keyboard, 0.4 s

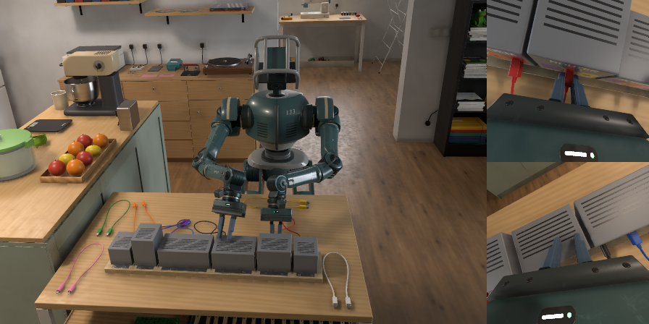R -101 914 1295, -20 77 -61, -95 1 33, 25. L 79 965 1317, -7 84 -54, -99 -1 11, 13. Base. Camera 1020, -2 44 90, 100 4 0

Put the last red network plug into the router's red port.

R> x1 L> r1 w9 z15
